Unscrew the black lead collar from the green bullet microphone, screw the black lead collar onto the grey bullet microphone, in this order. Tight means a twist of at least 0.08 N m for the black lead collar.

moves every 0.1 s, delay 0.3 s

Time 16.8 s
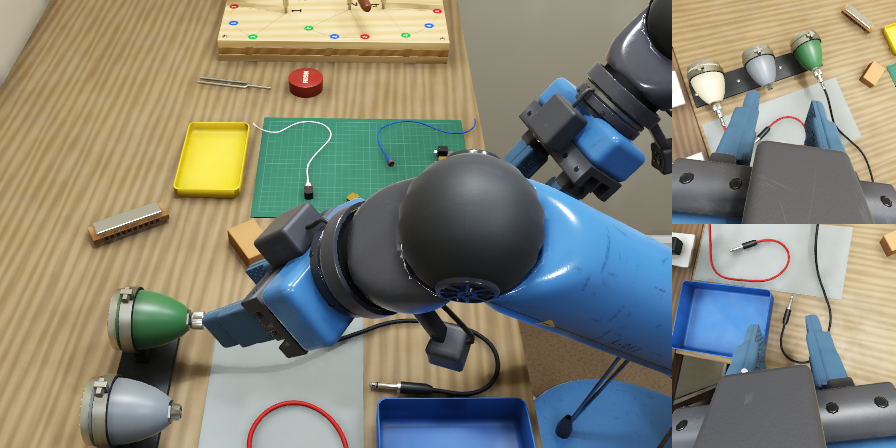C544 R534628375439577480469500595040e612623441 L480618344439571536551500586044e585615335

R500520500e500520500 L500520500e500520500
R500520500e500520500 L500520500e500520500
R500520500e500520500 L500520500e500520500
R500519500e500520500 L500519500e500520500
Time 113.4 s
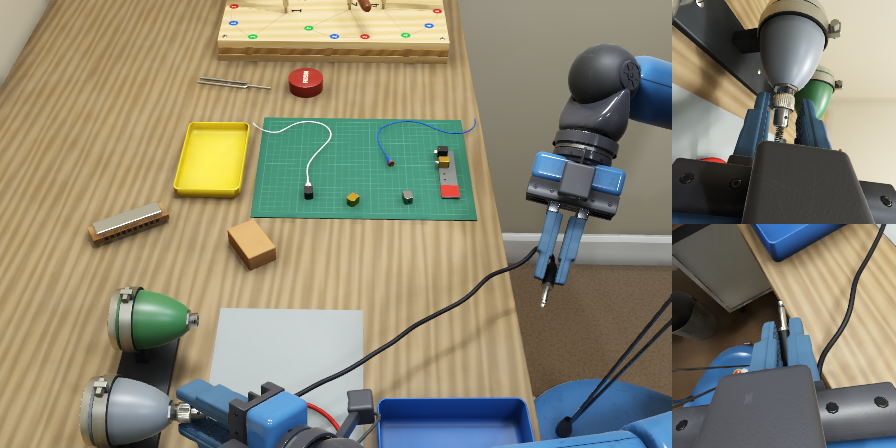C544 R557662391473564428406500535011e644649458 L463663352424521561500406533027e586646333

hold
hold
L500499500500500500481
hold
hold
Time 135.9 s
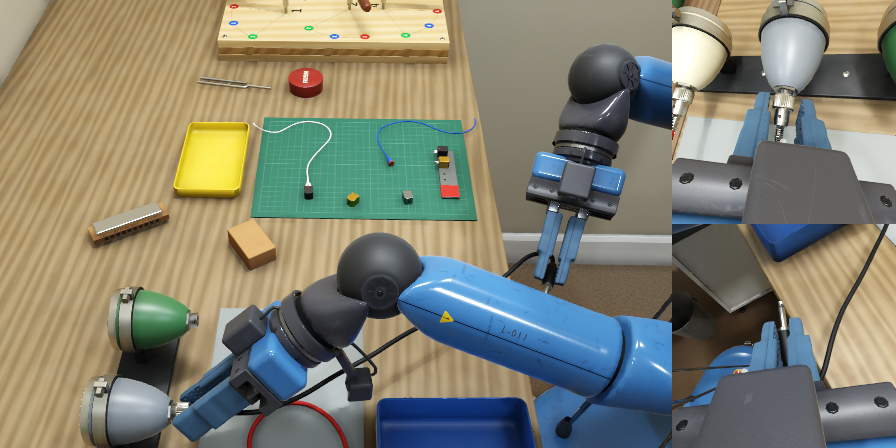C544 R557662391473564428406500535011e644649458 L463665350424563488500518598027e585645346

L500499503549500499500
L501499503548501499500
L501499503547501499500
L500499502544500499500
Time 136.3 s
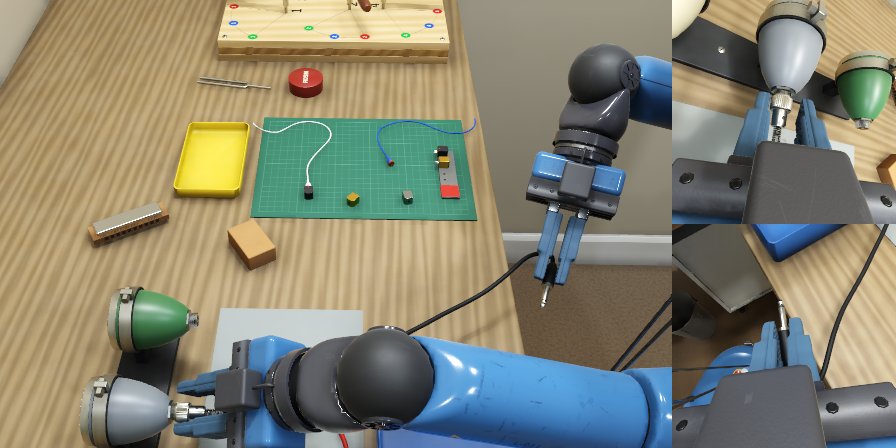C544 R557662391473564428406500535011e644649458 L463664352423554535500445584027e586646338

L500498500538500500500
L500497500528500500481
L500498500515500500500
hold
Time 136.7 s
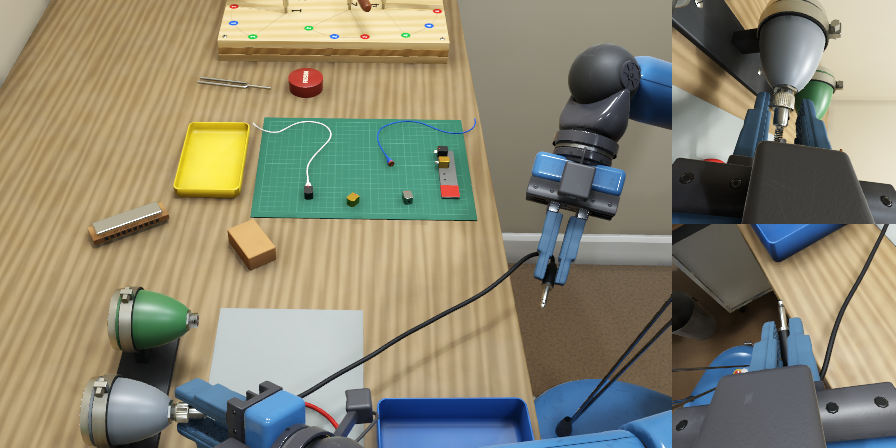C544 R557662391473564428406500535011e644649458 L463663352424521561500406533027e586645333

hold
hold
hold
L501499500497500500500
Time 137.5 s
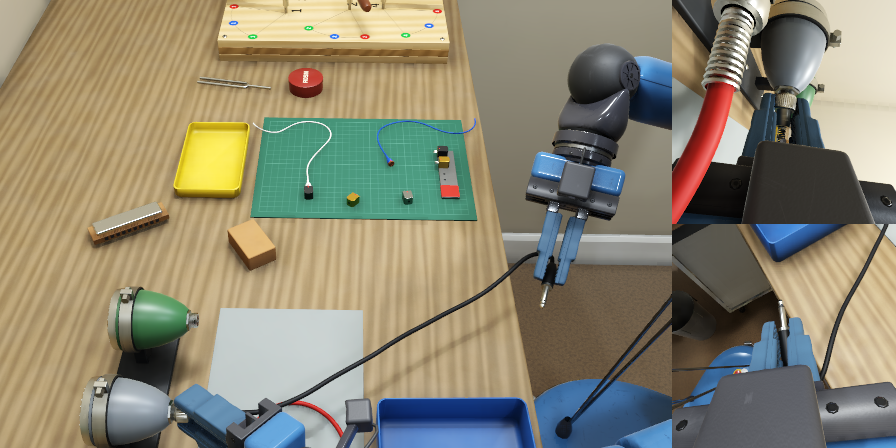C544 R557662391473564428406500535011e644649458 L463663352424519562500404529018e586645333

L501501499455501501500
L500501499453501501500
L500500499452501501500
L500500498451501501500
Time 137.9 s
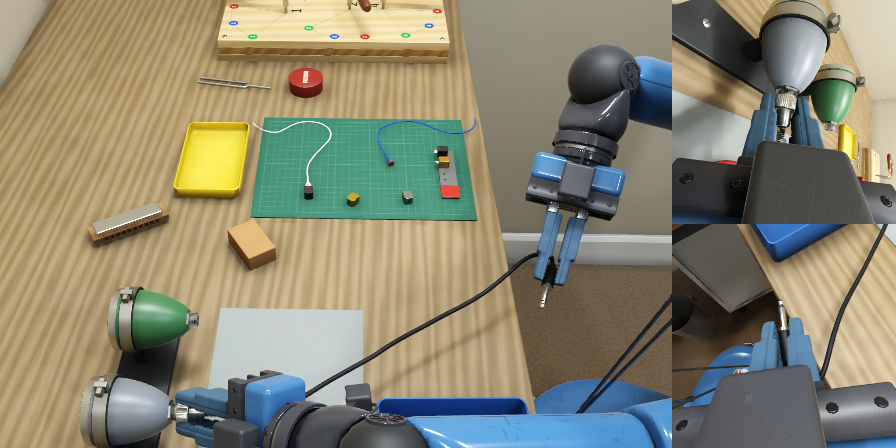C544 R557662391473564428406500535011e644649458 L463665351424551539499438579018e587646337

L500499498450501501500
L500498498450501501500
L500498498450501500500
L500497499451501500500
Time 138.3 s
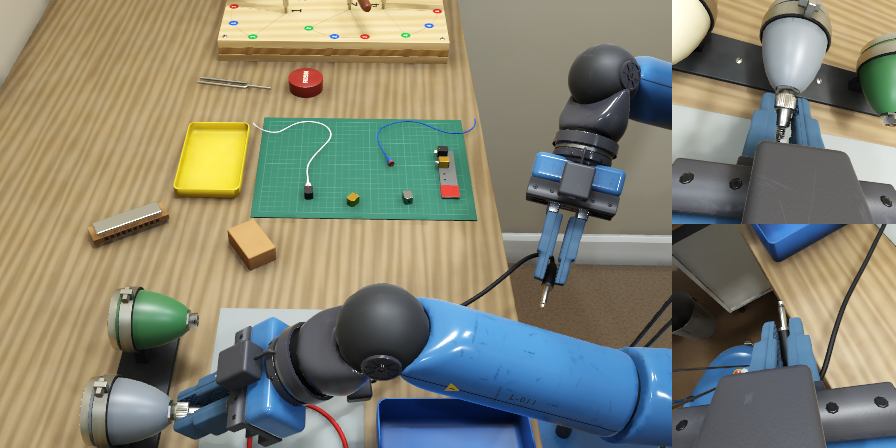C544 R557662391473564428406500535011e644649458 L463665350424564493499510600018e585645345

L500496499450501500500
L500496500451501500500
L500496501458501500500
L500496502468501499510
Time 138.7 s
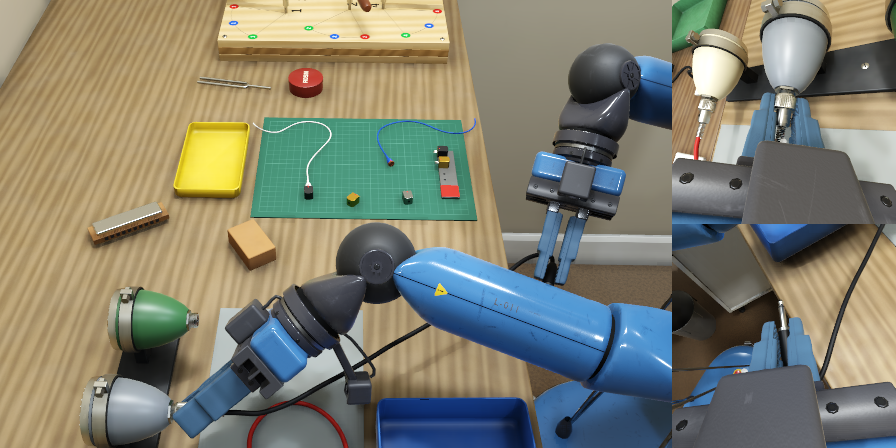C544 R557662391473564428406500535011e644649458 L463664348424541450499576565018e584644354

L500497502481501499509
hold
L501500502499501499500
hold
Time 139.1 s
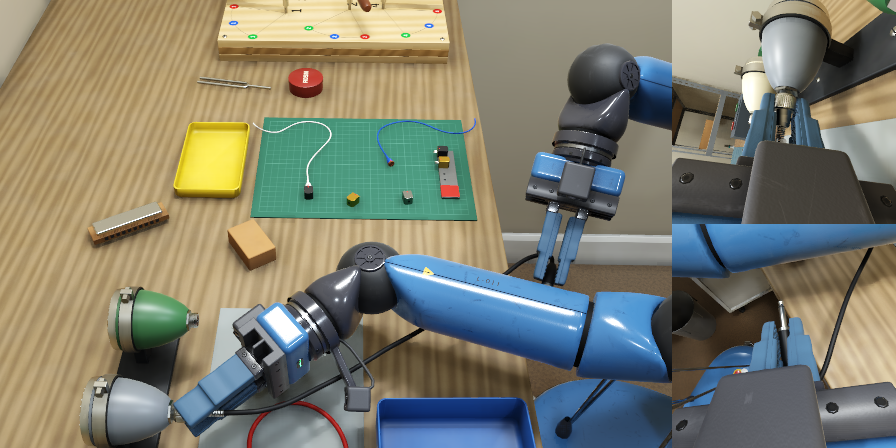C544 R557662391473564428406500535011e644649458 L463663348424513437499598521025e582642357

L500501499509500499500
L500502499522500499500
L500502500534500500500
L501503502544500499500
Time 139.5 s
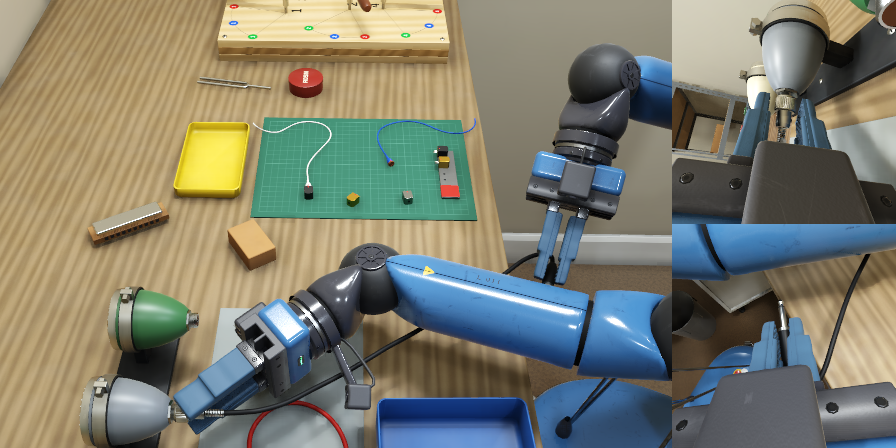C544 R557662391473564428406500535011e644649458 L463663349423516438500597526027e582643357

L501503502549500499500
L500502503550500499500
L500502504550500499500
L500501504551501499500
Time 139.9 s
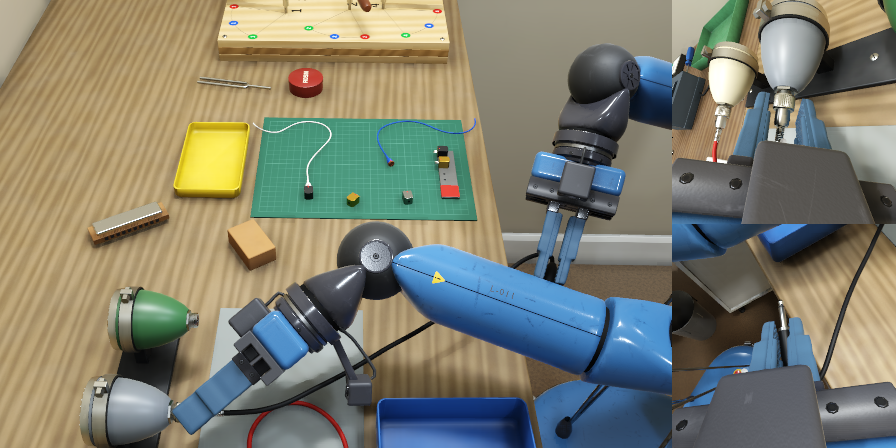C544 R557662391473564428406500535011e644649458 L463664349423550459500563578027e585645352

L500500504550501499500
L500500504550500499500
L500500504550500499500
L500499503549500499500
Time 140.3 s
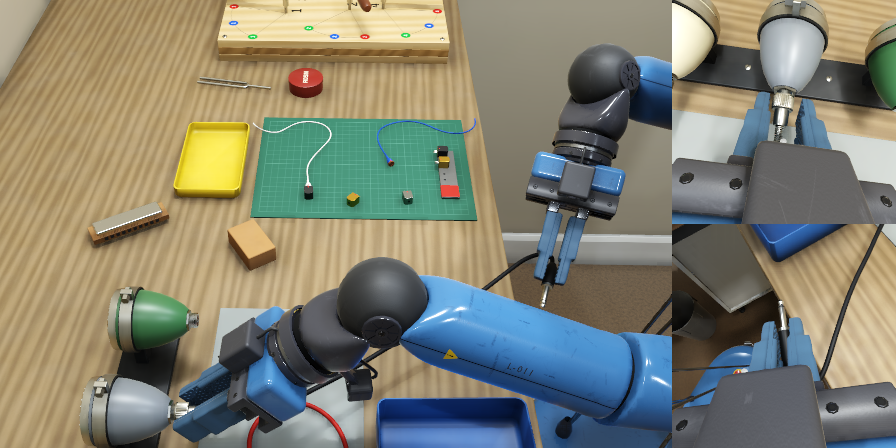C544 R557662391473564428406500535011e644649458 L463664351423564506500492600027e586646343

L500499502547500499500
L500499502546501499500
L500498501542500500500
L500497500535500500500
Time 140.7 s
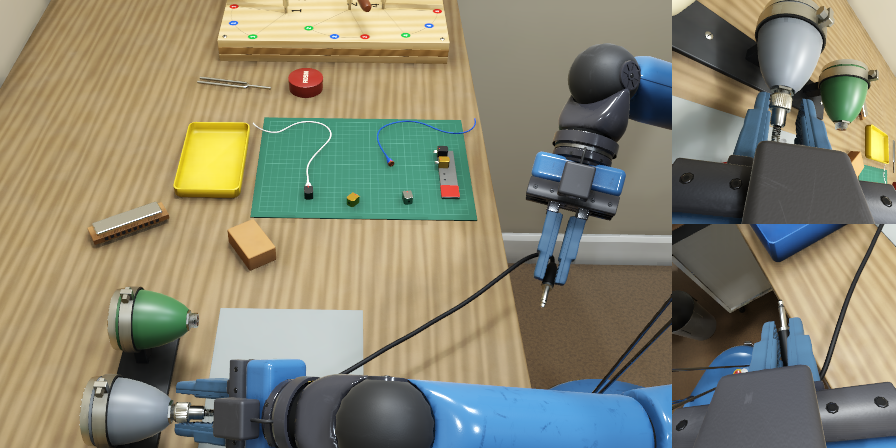C544 R557662391473564428406500535011e644649458 L463664352424544547500426567027e587646336

L501498500523500500500
L500498500510500500500
hold
hold
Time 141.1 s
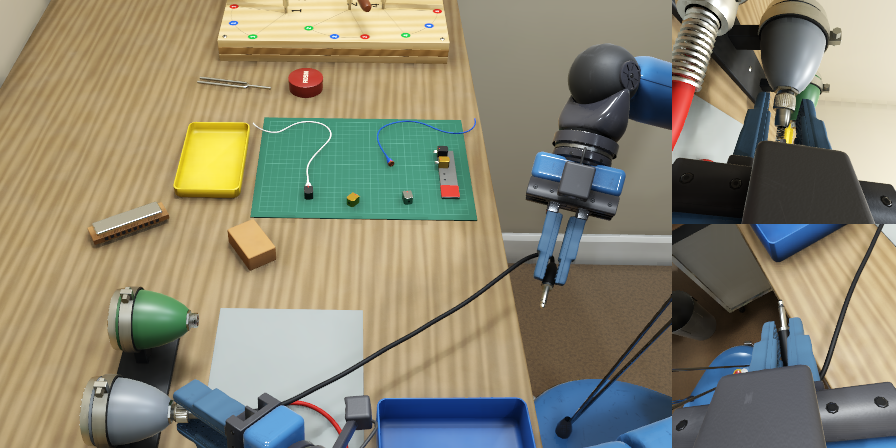C544 R557662391473564428406500535011e644649458 L463663352424514563500402522027e585645333

hold
L501500500500500500481
hold
hold
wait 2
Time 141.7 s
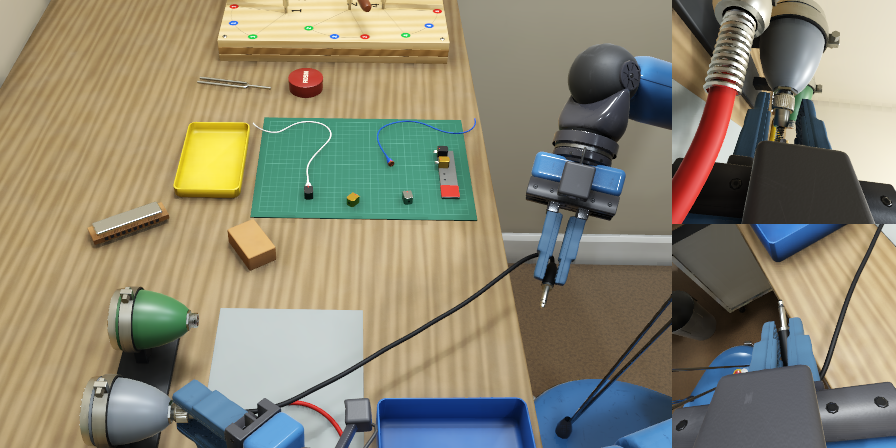C544 R557662391473564428406500535011e644649458 L463663352424513563500402520027e585645333

hold
hold
hold
L500499501494500500500
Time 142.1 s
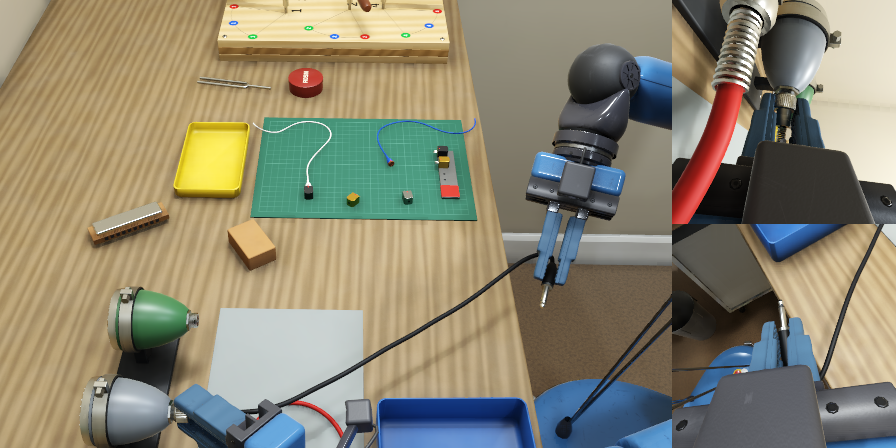C544 R557662391473564428406500535011e644649458 L463663352424513563500402520018e585645333

L500500501483500501500
L500501501471500501500
L500502501461501501500
L500501500456501501500
L500501499454501501500
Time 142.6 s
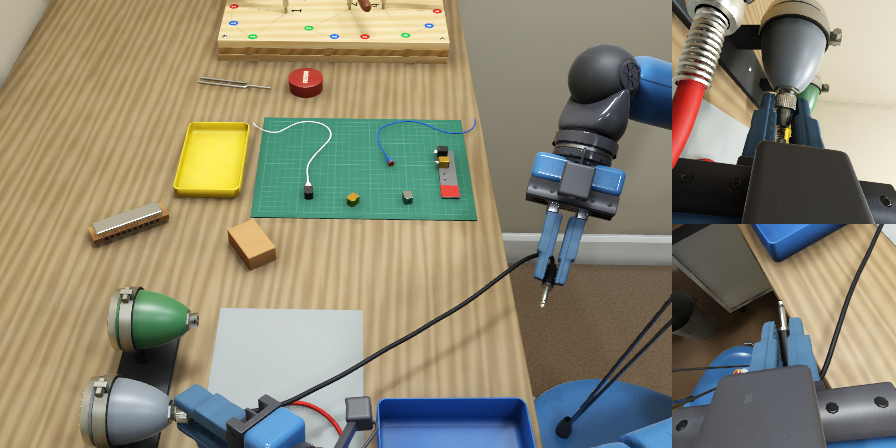C544 R557662391473564428406500535011e644649458 L463664352424524560500407538018e586646334

L500501499453501501500
L500500499452501501500
L500500498451501501500
L500499498450501501500
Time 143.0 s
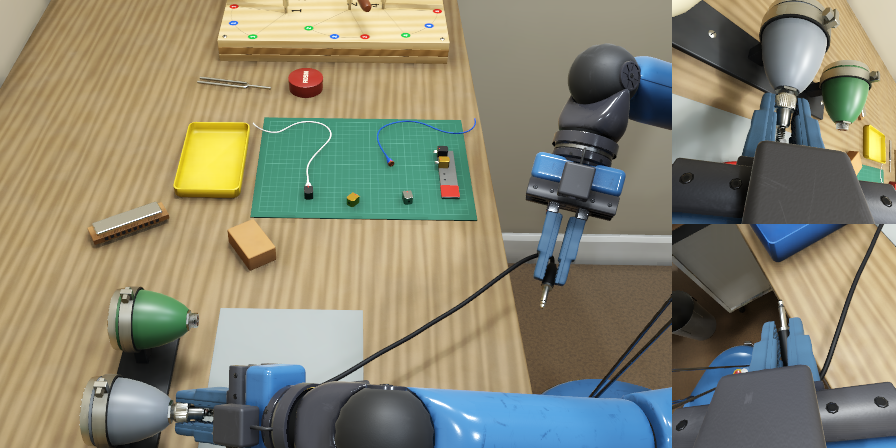C544 R557662391473564428406500535011e644649458 L463665351424557530499452588018e586646340

L500498498450501501500
L500497499451501500500
L500497499451501500500
L500496499450501500500
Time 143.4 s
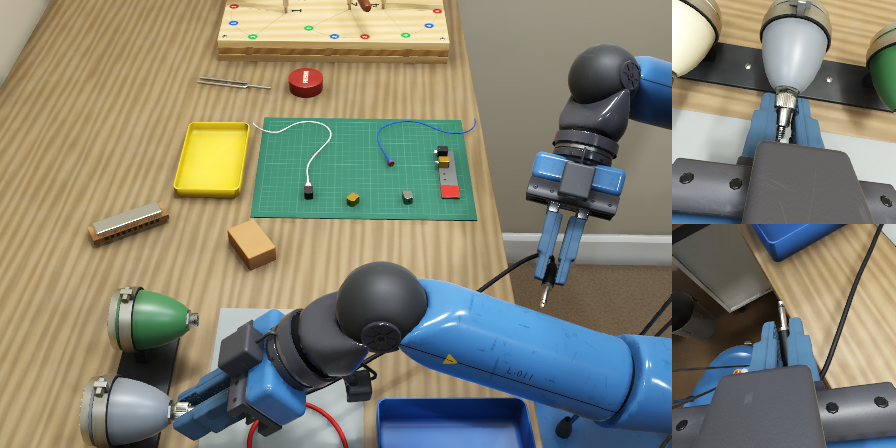C544 R557662391473564428406500535011e644649458 L463665349424562482499527596018e585645348

L500496500452501500500
L500496501461501499500
L500497502473501499510
L500498502486501499509
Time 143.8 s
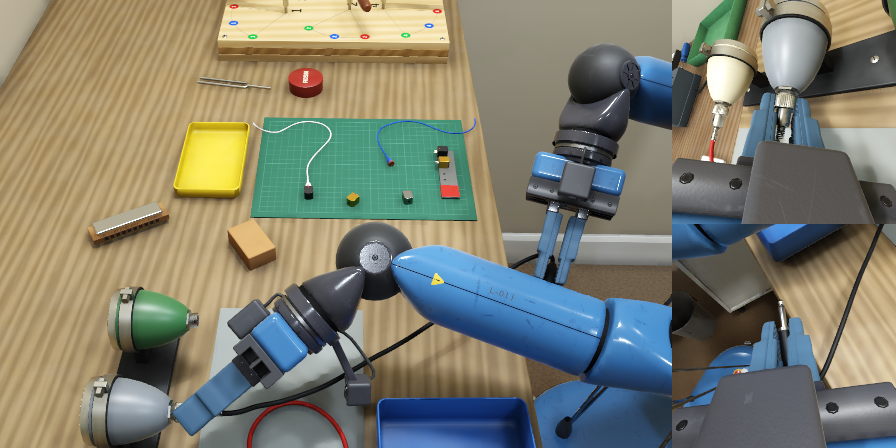C544 R557662391473564428406500535011e644649458 L463664348424532444499586551018e583643356

hold
hold
L500501500504501499500
L500502500514500499500
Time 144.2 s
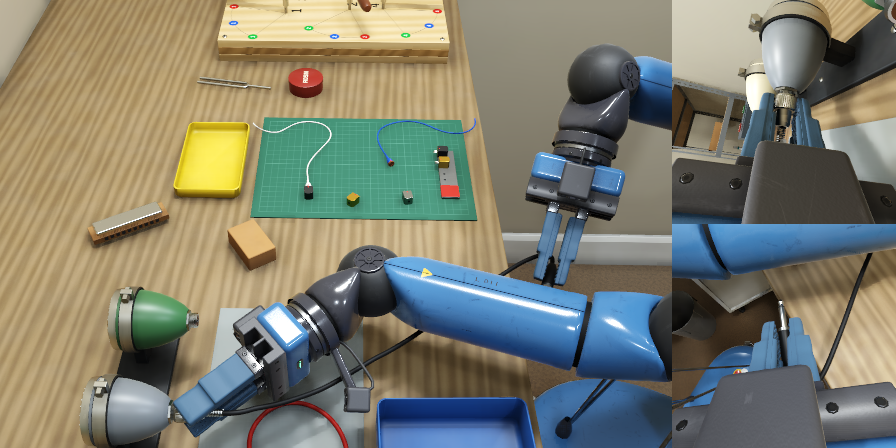C544 R557662391473564428406500535011e644649458 L463663348423512437499598520028e581642357

L500502500526500499500
L500502500539500500500
L501503502547500499500
L501503503549500499500
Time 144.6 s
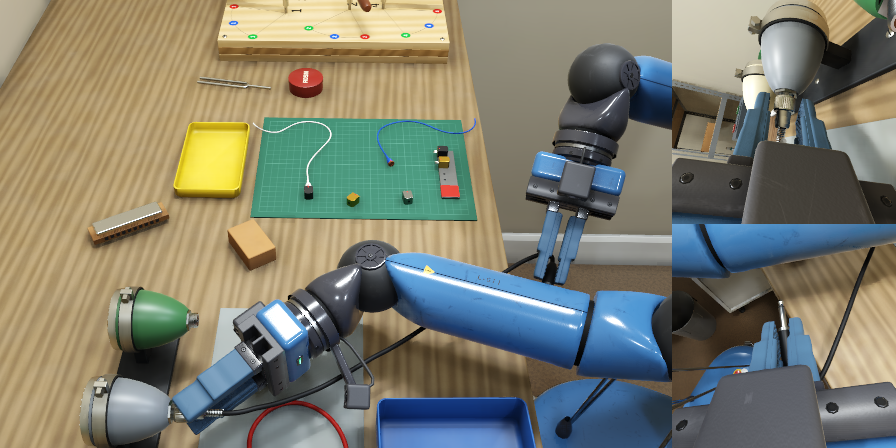C544 R557662391473564428406500535011e644649458 L463663349423522440500594534027e583643356

L500502503550500499500
L500502503550500499500
L500501504550501499500
L500500504551501499500
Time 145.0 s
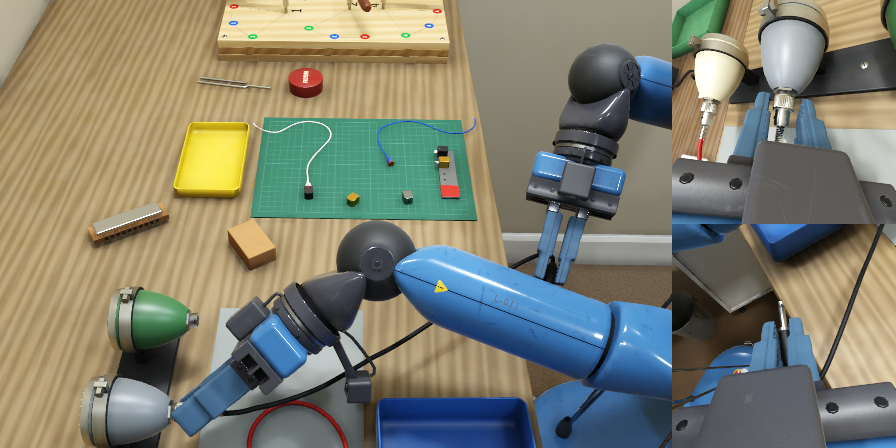C544 R557662391473564428406500535011e644649458 L463664349423556468500549587027e585645349

L500500504550500499500
L501500503549500499500
L501500503548500499500
L500499503547500499500
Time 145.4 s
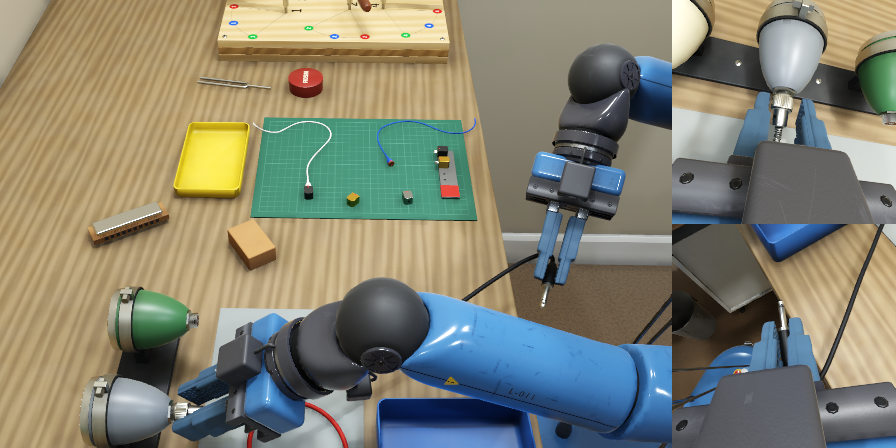C544 R557662391473564428406500535011e644649458 L463664351423562517500474597027e586646340

L500498502546501499500
L501498500539500500500
L501498500530500500481
L500498500518500500500
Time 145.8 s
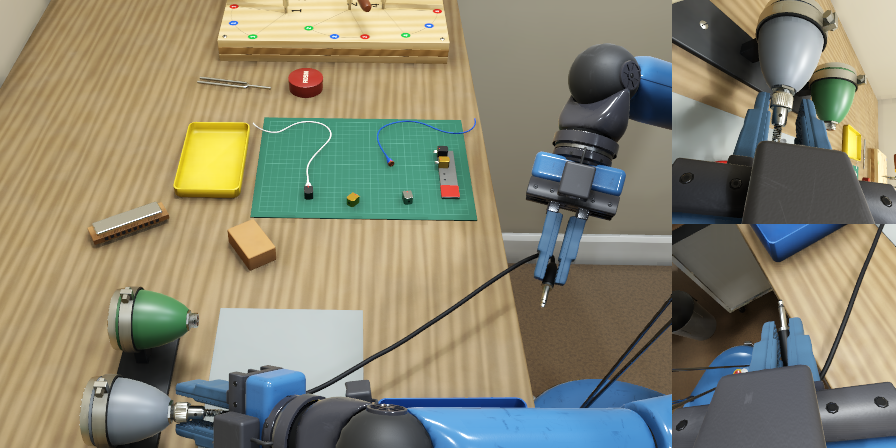C544 R557662391473564428406500535011e644649458 L463664353424536554500417555027e586646334

hold
L500499500501500500500
hold
hold
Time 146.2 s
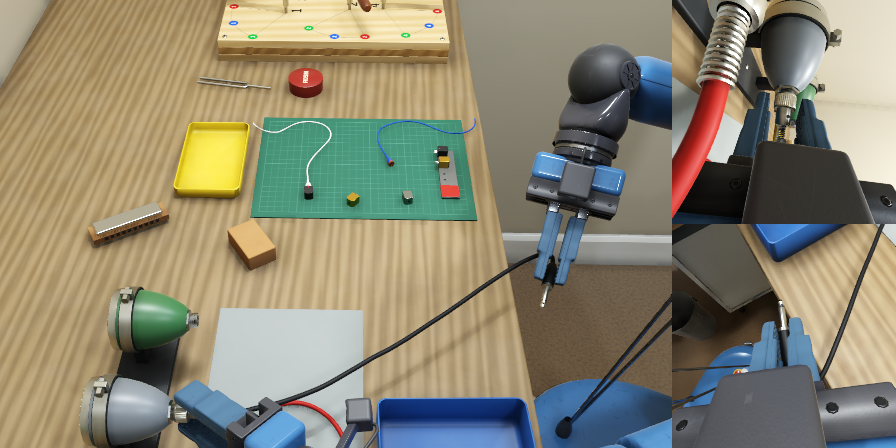C544 R557662391473564428406500535011e644649458 L463663352424513563500402520023e585645333

L501499501499500500500
L501500501489500500500
L501501501477500501500
L501502501467501501500
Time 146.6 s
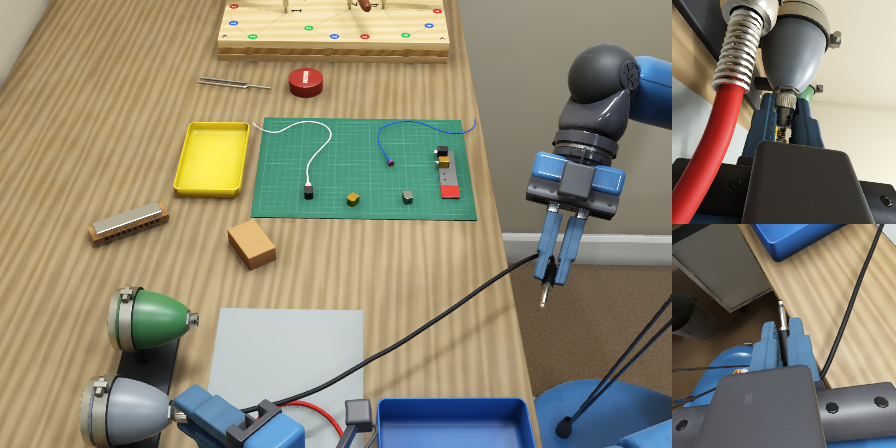C544 R557662391473564428406500535011e644649458 L463663352424513563500402521018e585645333

L501502500459501501500
L500502500455500501500
L500502499454501501500
L500501499452501501500
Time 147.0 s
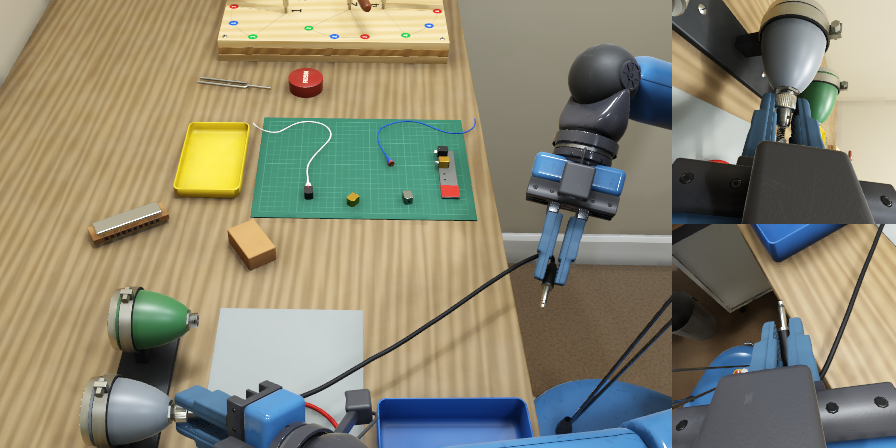C544 R557662391473564428406500535011e644649458 L463664352424541549500423564018e587646335

L500501498451501501500
L500500498451501500500
L500499498450501500500
L500498498450501500500
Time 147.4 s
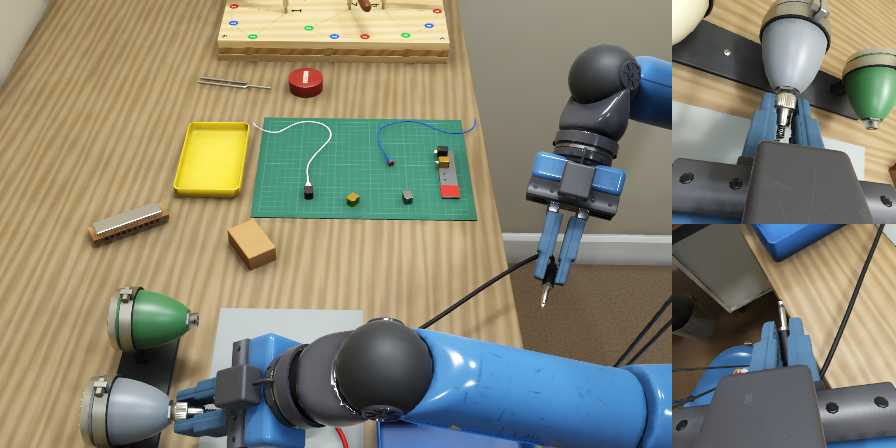C544 R557662391473564428406500535011e644649458 L463665350423564508499486599018e586646343

L500498499450501500500
L500497499450501500500
L500497499450501500500
L500496500456501499500
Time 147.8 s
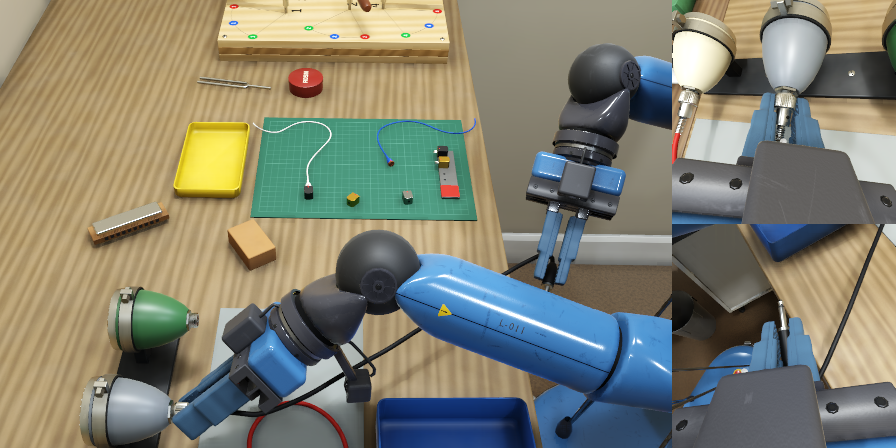C544 R557662391473564428406500535011e644649458 L463665349424552461499559581018e584645351

L500497501466501499510
L500498502479501499509
L500498502491501499500
L501500501
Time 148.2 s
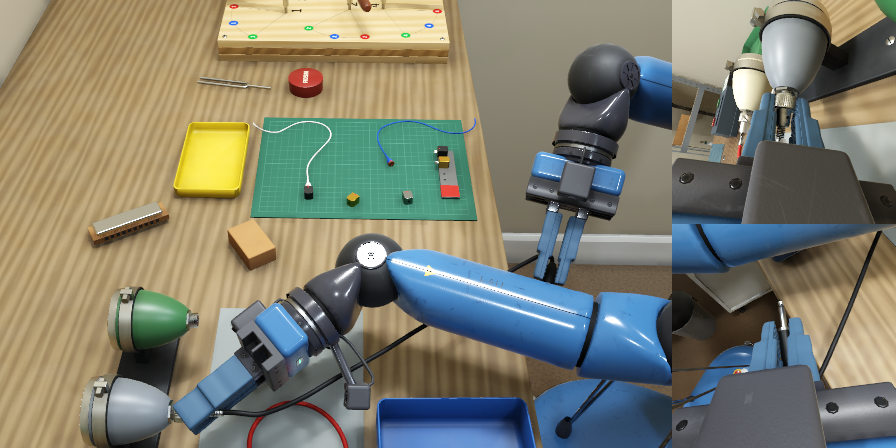C544 R557662391473564428406500535011e644649458 L463663348424517438499596527018e582642357

hold
L500501500508500499500
L500502500519500499500
L500503500531500500500
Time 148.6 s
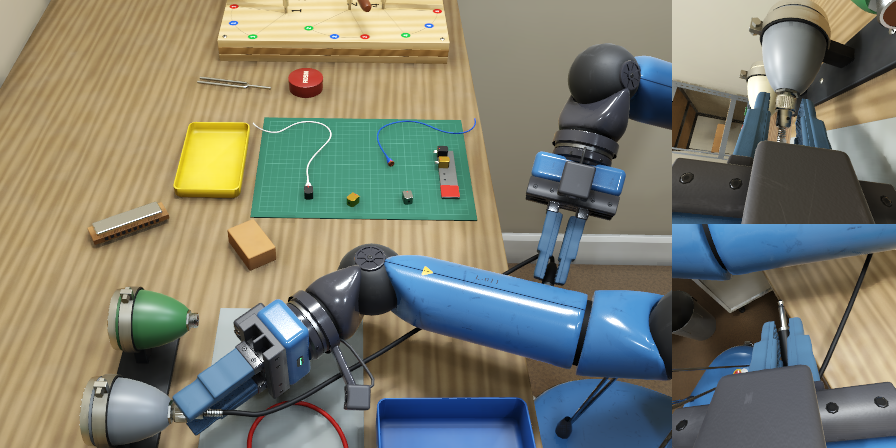C544 R557662391473564428406500535011e644649458 L463663349423512437500598520027e582642357

L500503501543500500500
L501502502549500499500
L500502503550501499500
L500502504550501499500
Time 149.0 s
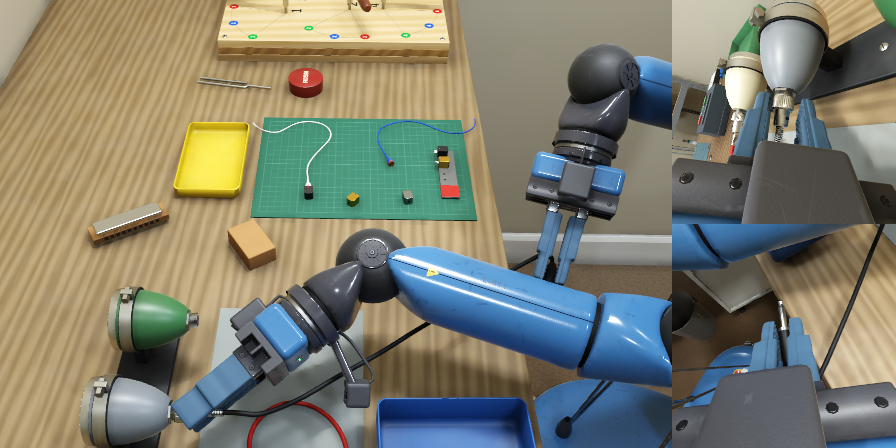C544 R557662391473564428406500535011e644649458 L463664349423539449500579561027e584644354

L500501504550500499500
L500500504550500499500
L500500504550501499500
L500500504550501499500
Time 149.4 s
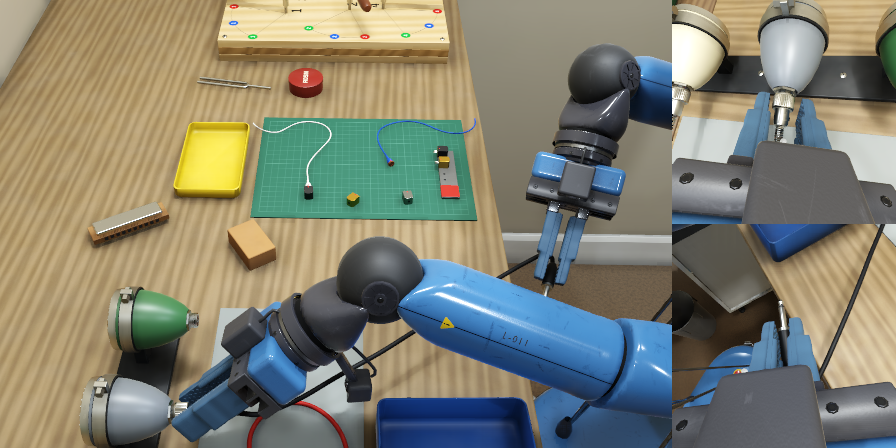C544 R557662391473564428406500535011e644649458 L463665350423564491500514599027e585645346

L500500503549500499500
L501499502548500499500
L501499502547501499500
L500499501543500499500
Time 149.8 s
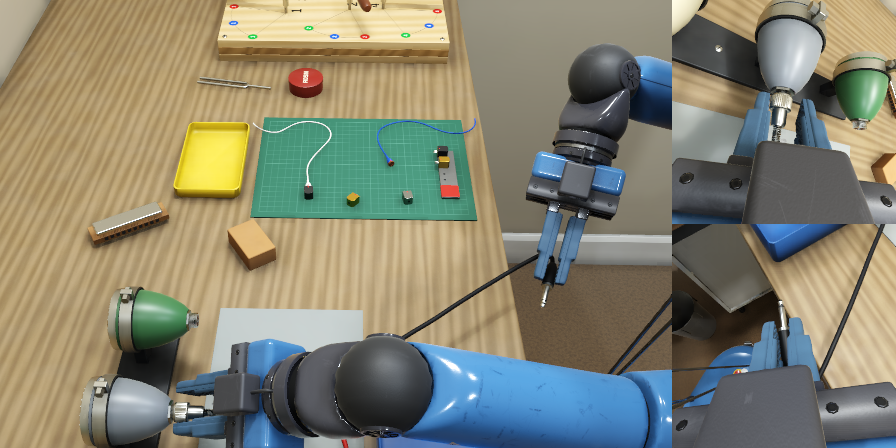C544 R557662391473564428406500535011e644649458 L463664352423553537500443582027e586646338

L500498500536500500500
L500497500526500500500
L500498500513500500500
hold
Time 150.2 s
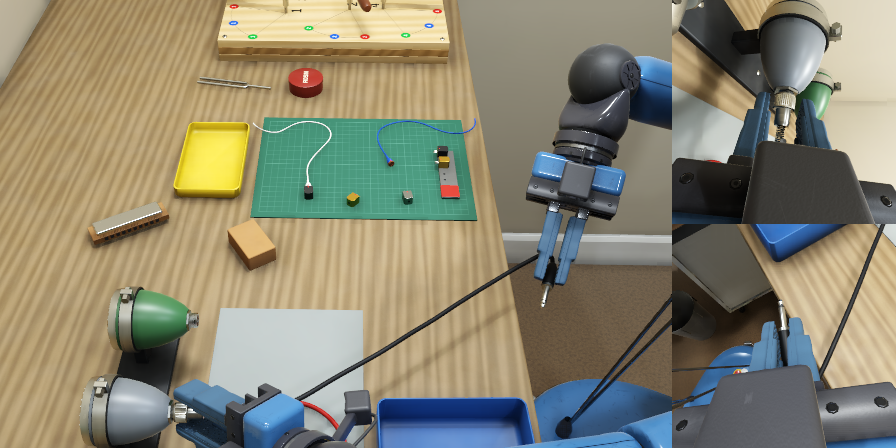C544 R557662391473564428406500535011e644649458 L463664352424520561500405531027e586645333

hold
L500499501500500500493
hold
hold
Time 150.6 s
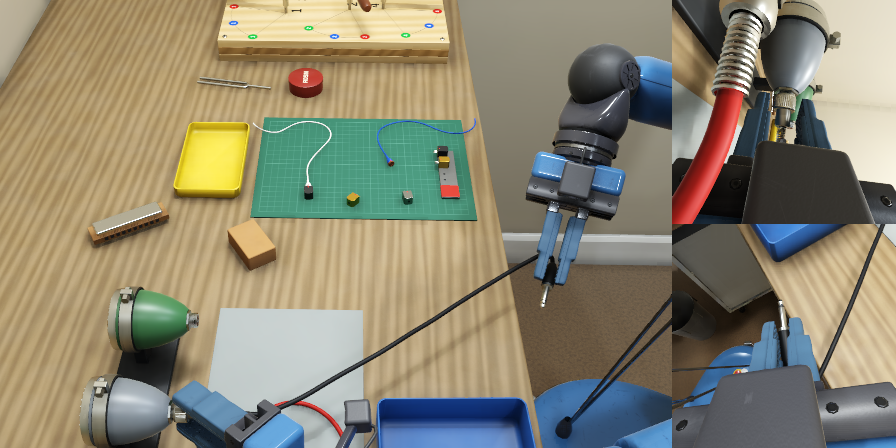C544 R557662391473564428406500535011e644649458 L463663352424513563500402520027e585645333

L501500500500500500493
hold
L501499500
L501499500499500500500
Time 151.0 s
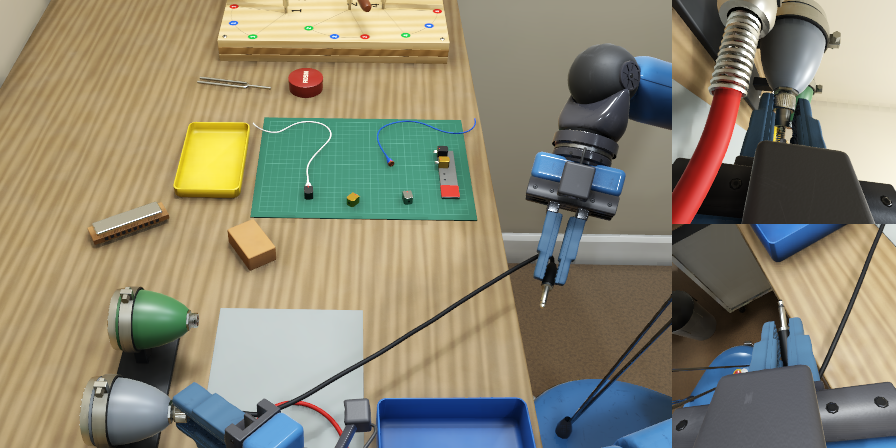C544 R557662391473564428406500535011e644649458 L463663352424513563500402520018e585645333

L501500500490500500493
L501501500479500500504
L501502501468500501500
L501502500459501501500
L501502499455501501500
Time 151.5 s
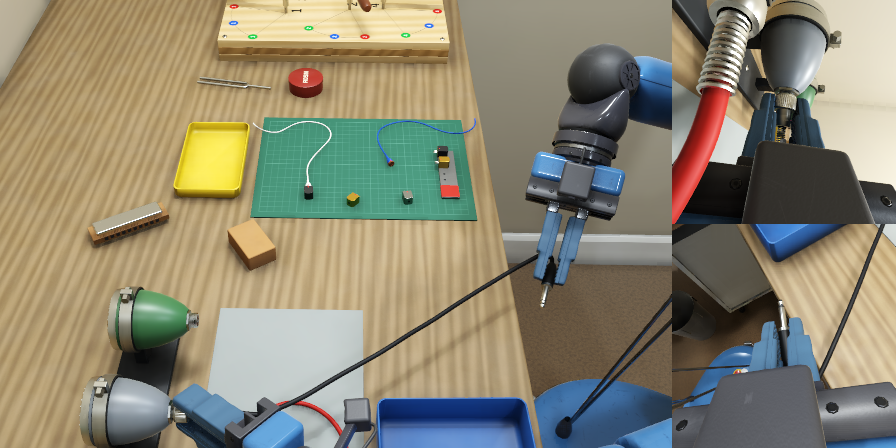C544 R557662391473564428406500535011e644649458 L463663352424520561500405531018e586645333

L501501499454501501500
L501501499453501501500
L501500498452501501500
L501499498451501501500
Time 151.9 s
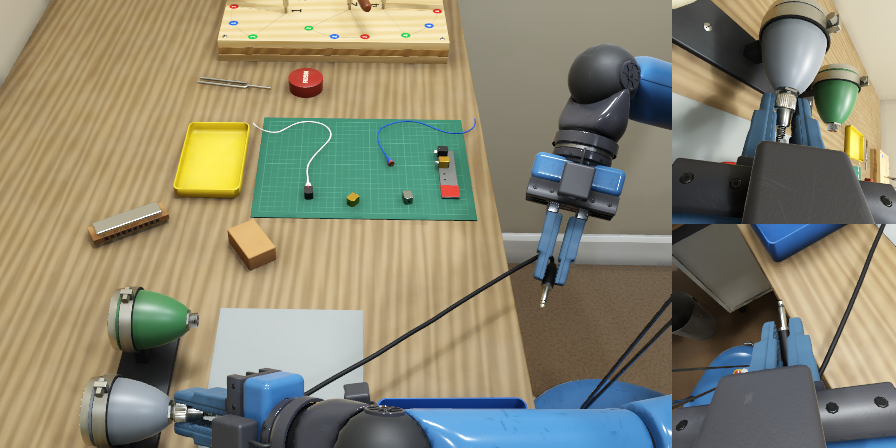C544 R557662391473564428406500535011e644649458 L463665351424553537499442581018e586646338

L500499498450502501500
L500498498450502500500
L501497499451501500500
L501497499450501500500
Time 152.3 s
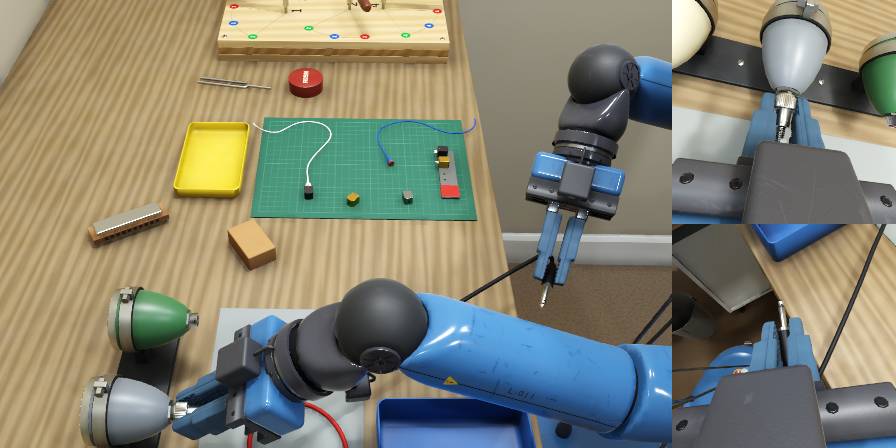C544 R557662391473564428406500535011e644649458 L463665350423564490499513599018e585645347

L501498499450501500500
L501498499455501499500
L500498500464501499500
L500499500477500499510
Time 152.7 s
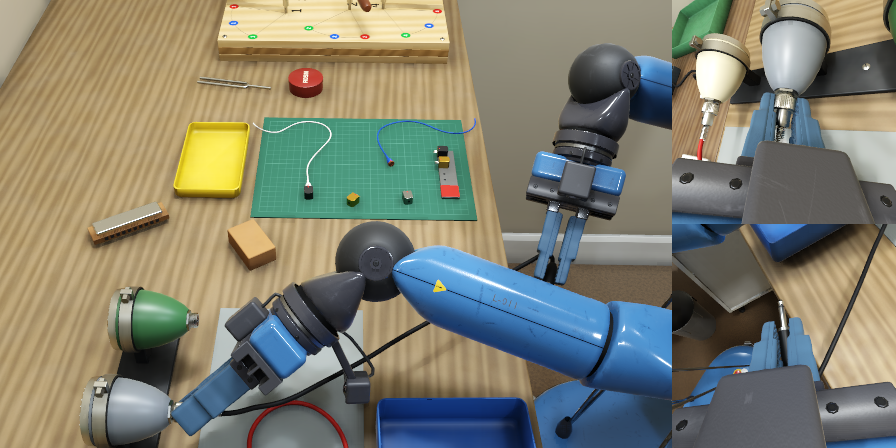C544 R557662391473564428406500535011e644649458 L463664349423539449499579562018e583644355

L500499501490500499508
hold
hold
L501501500507500500500
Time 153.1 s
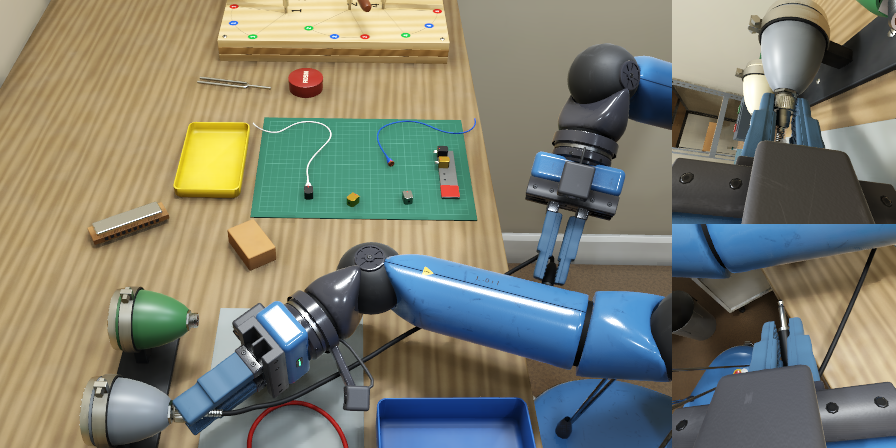C544 R557662391473564428406500535011e644649458 L463663348424513437500598520018e581642357

L501502499518500500500
L500502499530500499500
L500502501542500499500
L500502503548500499500
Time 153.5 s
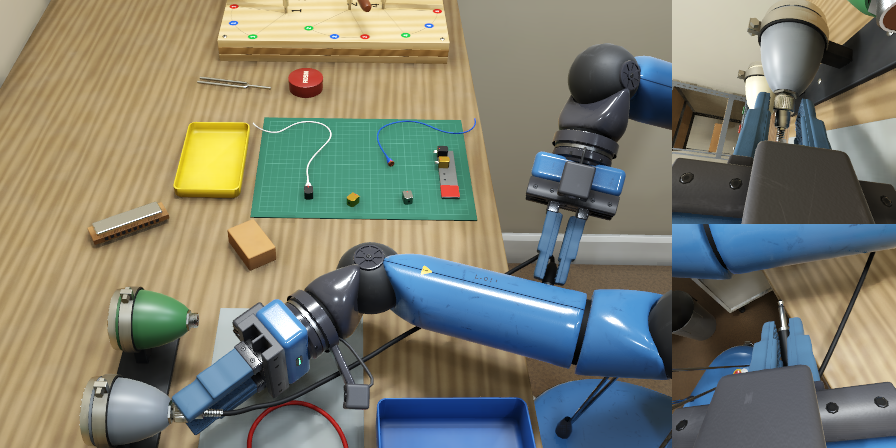C544 R557662391473564428406500535011e644649458 L463663349423518438500596528027e582643356

L500502503550501499500
L500502504550501500500
L501502504550500499500
L500501504550500499500
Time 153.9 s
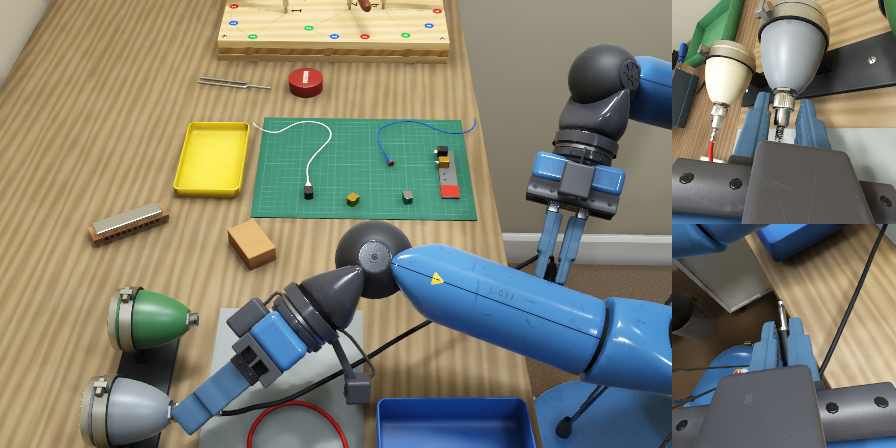C544 R557662391473564428406500535011e644649458 L463664349424552461500560580027e584645350

L500500504550500499500
L501500503550501499500
L501499503549501499500
L500498503548500499500
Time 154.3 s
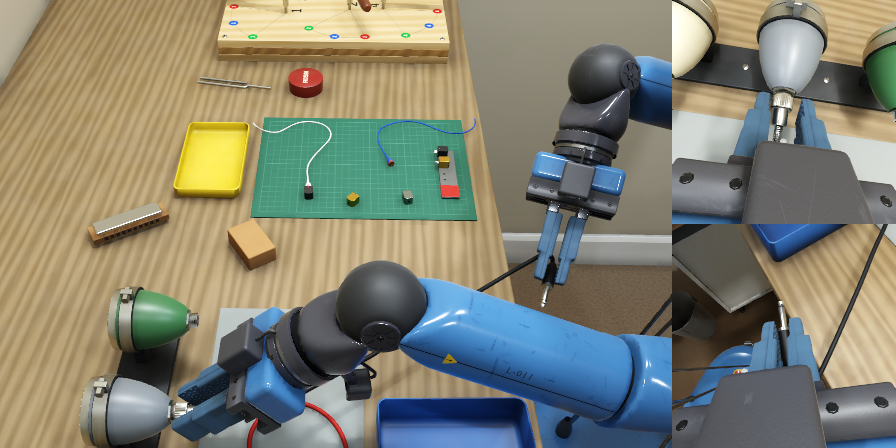C544 R557662391473564428406500535011e644649458 L463665351423564508500488599027e586646342

L500498503547500499500
L500498501544500499500
L500498500537500500500
L501498500527500500500
